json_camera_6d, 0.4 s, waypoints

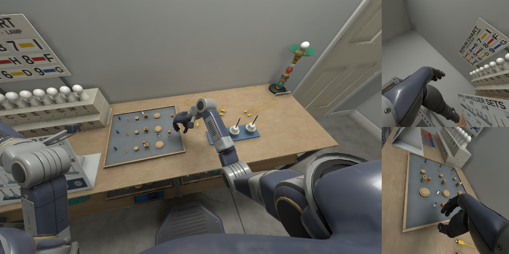R -54 18 750, -5 66 75, -91 -33 23, 25, tips 15 27 125, 23 66 126, 7 66 126, -10 40 66, -22 39 59. L -521 31 371, -76 21 61, 54 74 41, 96, tips 15 12 123, 21 -106 124, 4 -106 125, -13 -107 122, -28 -104 102. Base. Head -11 54. Camera 711, 0 -59 -81
{"right": {"position": [-0.054, 0.018, 0.750], "rotation": [-0.405, 0.676, -0.616, -0.913, -0.335, 0.233], "gripper": 0.025, "thumb": [0.015, 0.027, 0.125], "index": [0.023, 0.066, 0.126], "middle": [0.007, 0.066, 0.126], "ring": [-0.010, 0.040, 0.066], "little": [-0.022, 0.039, 0.059]}, "left": {"position": [-0.521, 0.031, 0.371], "rotation": [0.367, -0.638, 0.677, 0.536, 0.740, 0.407], "gripper": 0.096, "thumb": [0.015, 0.012, 0.123], "index": [0.021, -0.106, 0.124], "middle": [0.004, -0.106, 0.125], "ring": [-0.013, -0.107, 0.122], "little": [-0.028, -0.104, 0.102]}, "base": [0.000, 0.000, 0.000], "head": [-0.197, 0.936]}

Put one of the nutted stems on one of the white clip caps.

{"right": {"position": [-0.127, 0.042, 0.776], "rotation": [-0.159, 0.793, -0.588, -0.987, -0.128, 0.094], "gripper": 0.022, "thumb": [0.015, 0.029, 0.125], "index": [0.023, 0.065, 0.125], "middle": [0.007, 0.066, 0.125], "ring": [-0.010, 0.040, 0.065], "little": [-0.021, 0.039, 0.059]}, "left": {"position": [-0.521, 0.031, 0.372], "rotation": [0.367, -0.638, 0.677, 0.535, 0.740, 0.407], "gripper": 0.096, "thumb": [0.015, 0.012, 0.123], "index": [0.021, -0.106, 0.124], "middle": [0.004, -0.106, 0.125], "ring": [-0.013, -0.107, 0.122], "little": [-0.028, -0.104, 0.102]}, "base": [0.000, 0.000, 0.000], "head": [-0.198, 0.936]}
